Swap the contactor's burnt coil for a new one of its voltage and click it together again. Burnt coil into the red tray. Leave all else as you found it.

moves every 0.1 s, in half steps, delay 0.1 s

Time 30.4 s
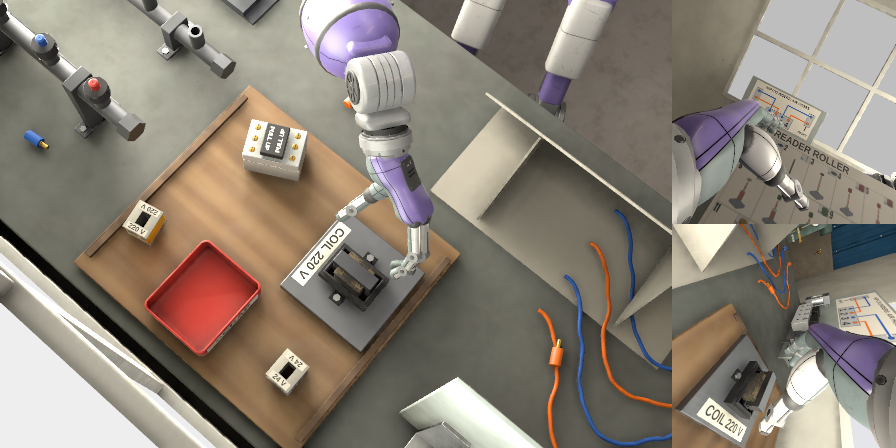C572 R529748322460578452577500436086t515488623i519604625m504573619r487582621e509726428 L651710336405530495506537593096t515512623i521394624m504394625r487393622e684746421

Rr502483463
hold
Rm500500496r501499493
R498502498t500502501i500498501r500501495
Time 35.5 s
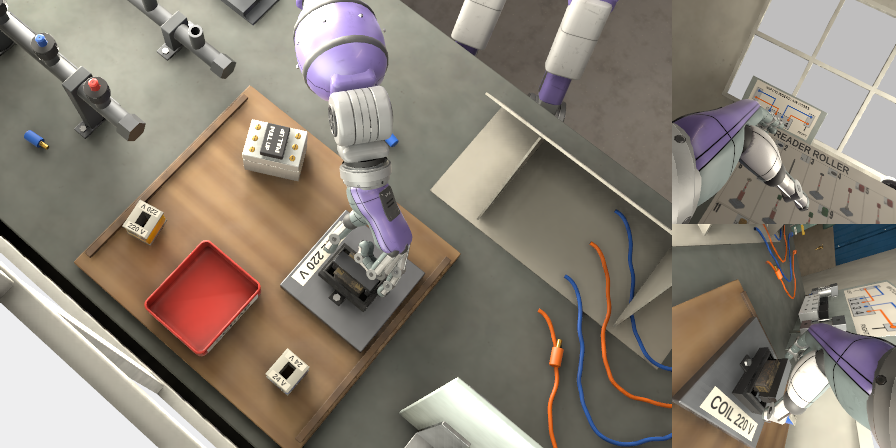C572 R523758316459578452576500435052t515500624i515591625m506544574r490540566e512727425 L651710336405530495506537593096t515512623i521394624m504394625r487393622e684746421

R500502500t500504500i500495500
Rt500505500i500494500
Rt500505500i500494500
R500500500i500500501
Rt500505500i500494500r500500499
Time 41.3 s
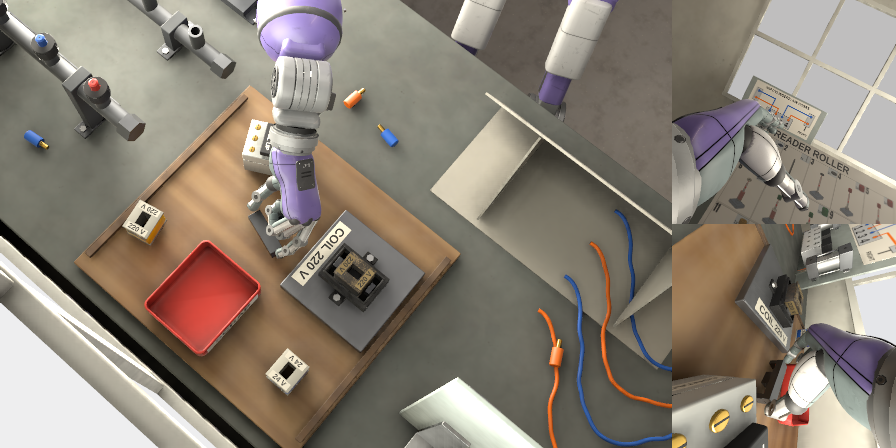C572 R493765332446578469550500413046t515504624i515586625m506545563r490543556e507728441 L651710336405530495506537593096t515512623i521394624m504394625r487393622e684746421

R564450485500482500500
R581468477500476500500t500504500i500496500
R592482472500472500500t500504500i500498500
R592486470500472500500t500506500i500493500
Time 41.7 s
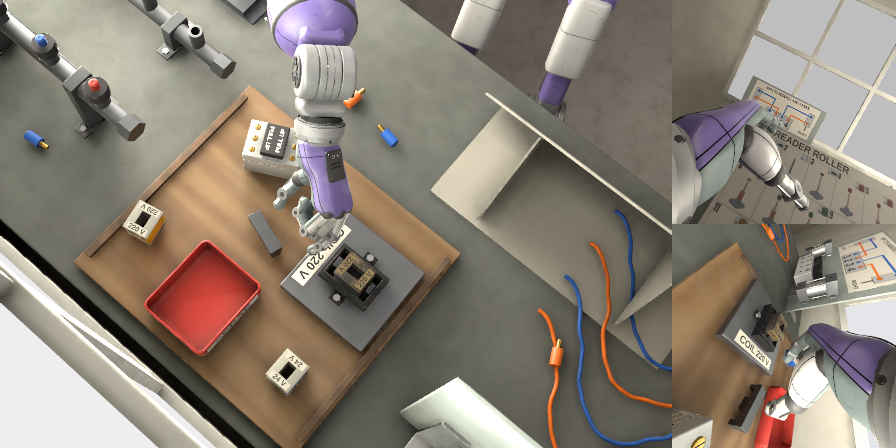C572 R505755329449578463559500419044t515506624i515586625m506544574r490540566e506726438 L651710336405530495506537593096t515512623i521394624m504394625r487393622e684746421

R583490473500474500500t500501500i500499500
R575490476500476500500t500505500i500494500
R556494482500482500500t500499500i500503500
R538496488500488500500
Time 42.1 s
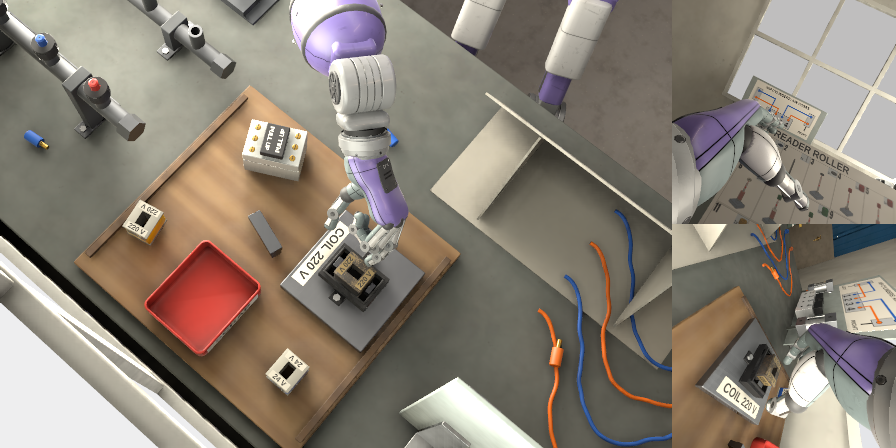C572 R523752323457578454573500432038t515510624i515582625m506544574r490540566e509727431 L651710336405530495506537593096t515512623i521394624m504394625r487393622e684746421

R521498494t500498500
hold
hold
hold
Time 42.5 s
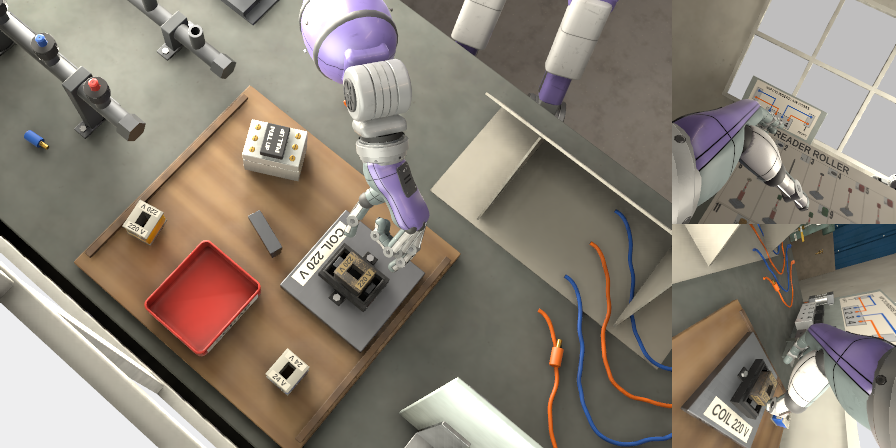C572 R528752321459578452577501436040t515509625i515584625m506544574r490540566e510727428 L651710336405530495506537593096t515512623i521394624m504394625r487393622e684746421

R491514491
R486528482
R482536478
R482534480t500503500i500497500
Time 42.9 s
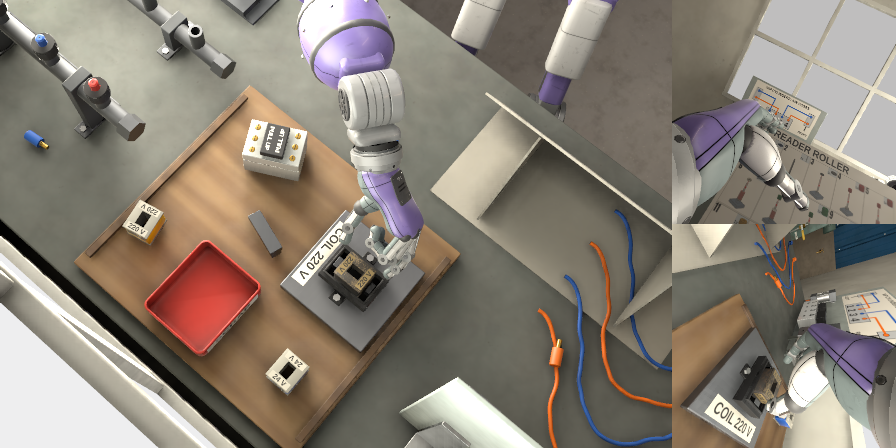C572 R526756319459578452577501436040t515509625i515584625m506544574r490540566e511727428 L651710336405530495506537593096t515512623i521394624m504394625r487393622e684746421

R484530482t500505500i500495500
R488524485i500495500
R493514491t500504500i500495500
Rt500503500i500495500
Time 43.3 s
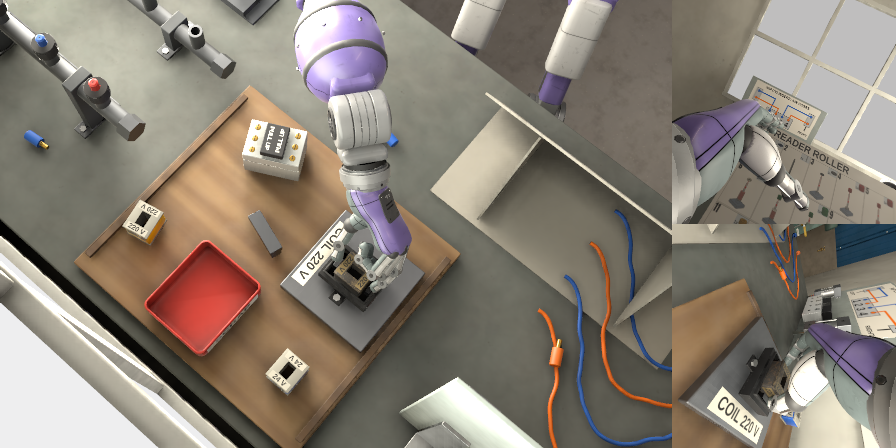C572 R523761316459578452577500436033t515513625i515579625m506544574r490540566e512727425 L651710336405530495506537593096t515512623i521394624m504394625r487393622e684746421

R500500500t500503500i500495500
Rt500504500i500495500
Rt500504500i500495500
Rt501504499i501495499
Rt501515498i502485497m500500498r500500498
Rt502526494i503475493m500500497r500500497
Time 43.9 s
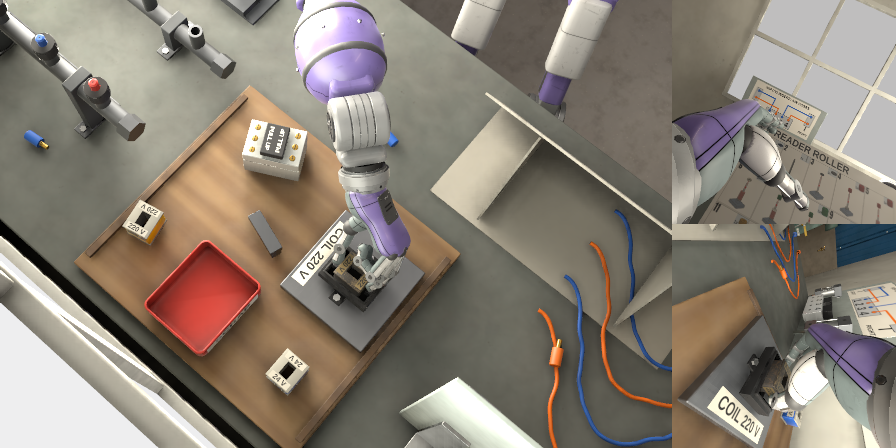C572 R523762315459578452577500436027t515517624i515574625m506544574r490540566e512727425 L651710336405530495506537593096t515512623i521394624m504394625r487393622e684746421

Rt502528493i503472492m500500497
Rt503530492i504471491m500500497r500500497
Rt502529492m500500497r500500497
R500494500m500500497
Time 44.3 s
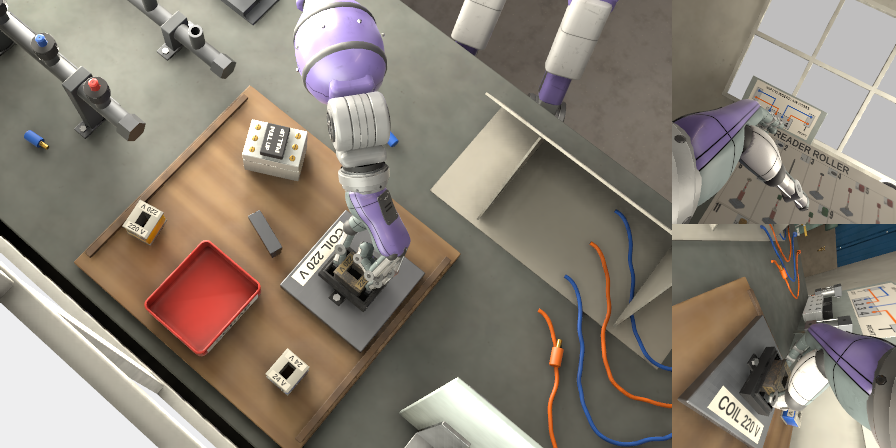C572 R523762315459578452577500436025t515518624i516573625m506544570r490540562e512727425 L651710336405530495506537593096t515512623i521394624m504394625r487393622e684746421

R500486500m500500497r500500497
R500474500
R498462500m500500497r500501497
R486456498500506500500
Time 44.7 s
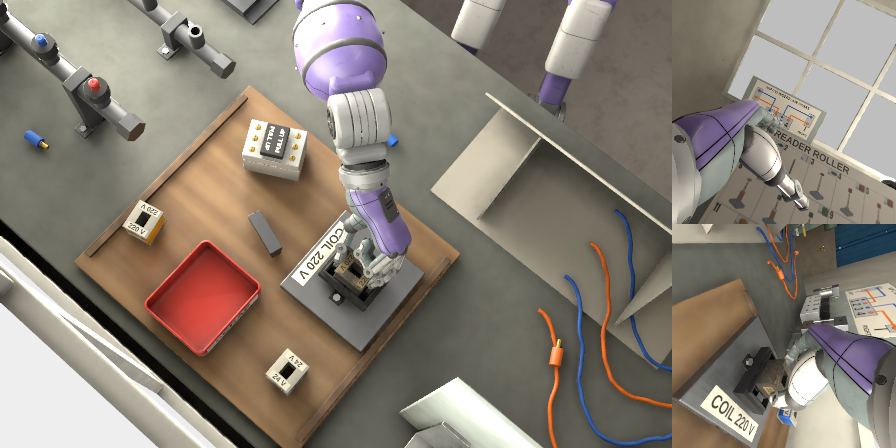C572 R523758315459578452577500436025t515519624i517573625m506544567r490540559e512727425 L651710335405530495506537593096t515512623i521394624m504394625r487393622e684746421

R466456494500512500500t503528492m500500497r500501498
R437470489500522500500
R409488484500532500500
R397500481500538500500m500501499r500502499
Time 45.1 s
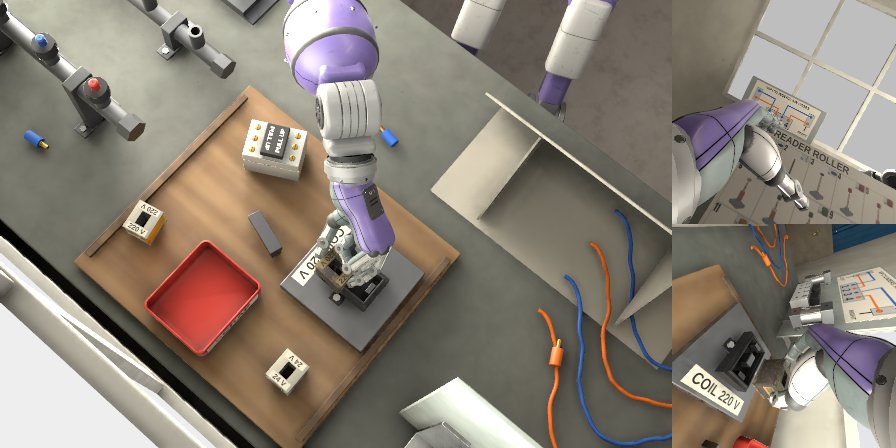C572 R513751314454578457569500427025t515519624i517573625m506544563r490541557e510724423 L651710336405530495506537593096t515512623i521394624m504394625r487393622e684746421

R395500481500540500500
R392498480500540502500
R392498480500538502500
R392500478500538502500
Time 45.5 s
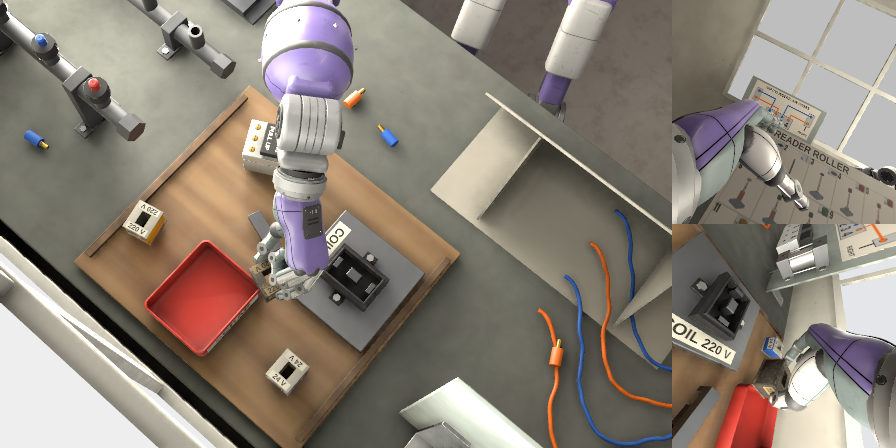C572 R491751311444578471546501411025t515519624i517573625m506545563r490543556e510721419 L651710336405530495506537593096t515512623i521394624m504394625r487393622e684746421

R398508479500538502500t504529492
R425536486500528502500
R456560493500516500500
R482560498
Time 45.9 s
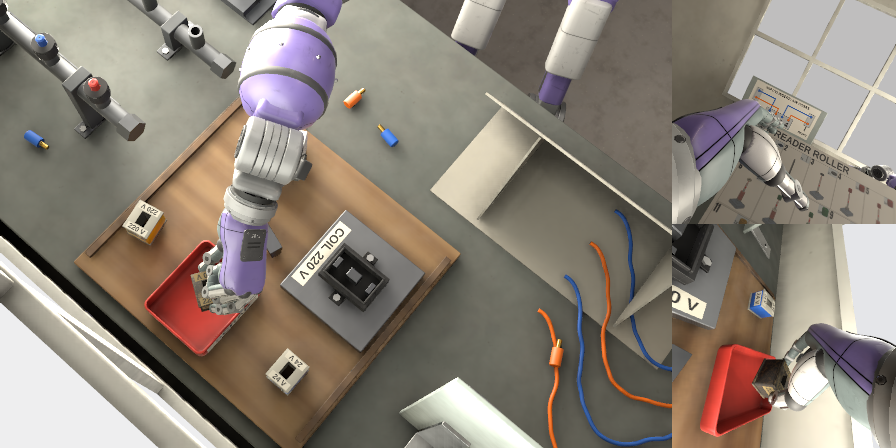C572 R473756308439578485525501403025t516519624i517573625m506545563r490543556e512716410 L651710335405530495506537593096t515512623i521394624m504394625r487393622e684746421

R494546497498502502500
R502532498
R502524500
R500514500
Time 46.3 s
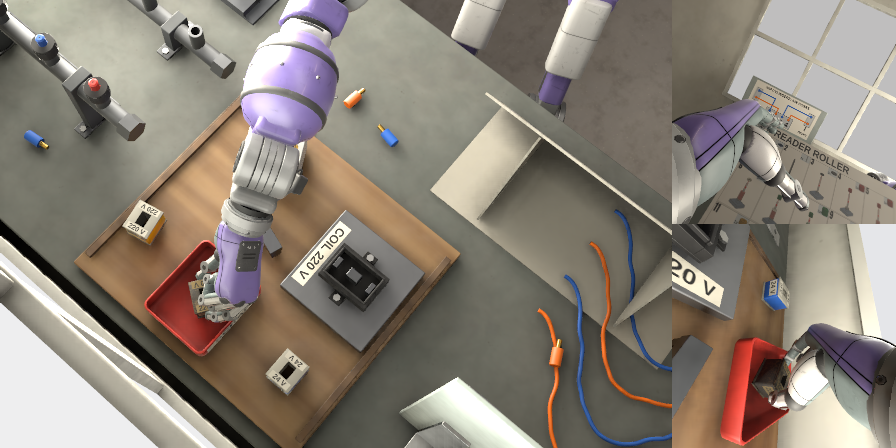C572 R471765307439578485524500403025t516519624i517573625m506545563r490543556e515717407 L651710336405530495506537593096t515512623i521394624m504394625r487393622e684746421

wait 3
Rt502515498i501485497
R500502500t500501500i500500501
Rt500499500i500501500
R500498500t500499500i500501500
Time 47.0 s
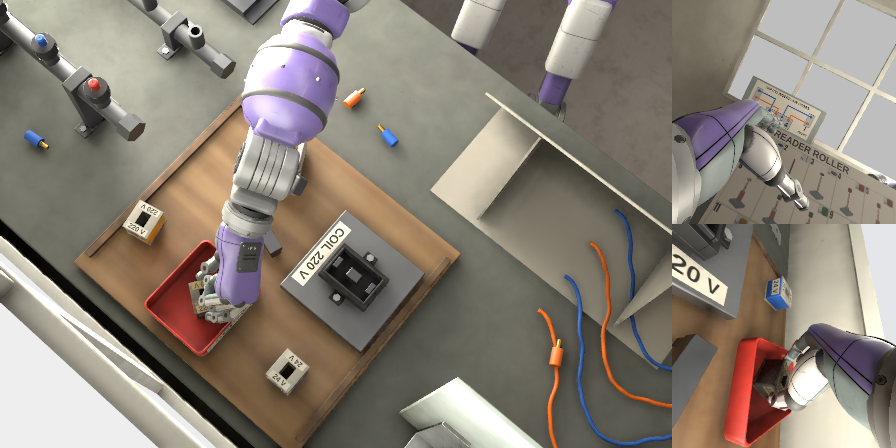C572 R471765307438577485524500403028t516517625i516575626m506545563r490543556e516717407 L651710336405530495506537593096t515512623i521394624m504394625r487393622e684746421

R504478502t500498500i500501500
R505458507500504500500t500498500i500502500
R496454518500516500500t500492500i500508500m500499504r500498504
R483466530500528500500i499508500m500499506r500497506
